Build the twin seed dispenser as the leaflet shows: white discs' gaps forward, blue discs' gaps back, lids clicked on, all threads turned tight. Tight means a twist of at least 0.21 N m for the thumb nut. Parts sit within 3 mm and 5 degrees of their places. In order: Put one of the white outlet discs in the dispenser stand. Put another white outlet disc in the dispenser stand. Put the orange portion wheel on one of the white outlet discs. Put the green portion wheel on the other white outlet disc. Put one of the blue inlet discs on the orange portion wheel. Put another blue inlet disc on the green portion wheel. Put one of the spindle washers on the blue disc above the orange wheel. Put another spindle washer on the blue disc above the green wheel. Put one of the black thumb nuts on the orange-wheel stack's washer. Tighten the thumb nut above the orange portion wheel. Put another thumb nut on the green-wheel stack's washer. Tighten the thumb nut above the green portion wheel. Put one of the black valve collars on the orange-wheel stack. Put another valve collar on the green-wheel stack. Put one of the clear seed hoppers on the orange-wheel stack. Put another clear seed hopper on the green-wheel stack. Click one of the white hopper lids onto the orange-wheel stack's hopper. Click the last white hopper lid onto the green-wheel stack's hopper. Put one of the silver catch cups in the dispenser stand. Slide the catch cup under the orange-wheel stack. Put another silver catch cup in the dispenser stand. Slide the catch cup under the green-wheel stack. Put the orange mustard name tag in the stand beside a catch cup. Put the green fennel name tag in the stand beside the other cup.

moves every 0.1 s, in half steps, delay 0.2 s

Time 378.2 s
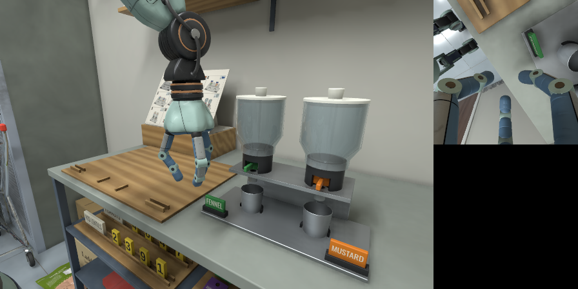C516 R485545352503600500600497492040t500472647i525514647m476513647e427426322

R500500500499500502500
hold
hold
hold
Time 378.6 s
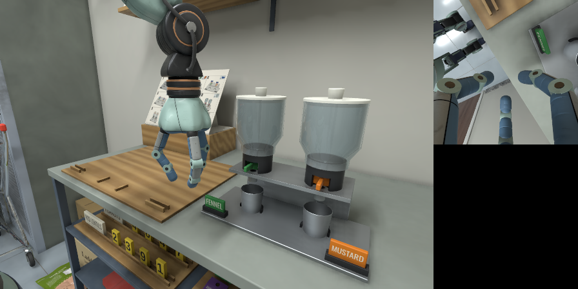C516 R484544350501600500600499493040t500472646i525514647m476514646e425425320

hold
hold
hold
hold
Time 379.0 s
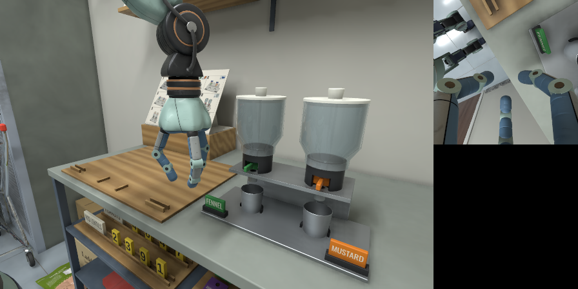C516 R484544350501600500600499493040t500472646i525514647m476514646e425425320

hold
hold
hold
hold
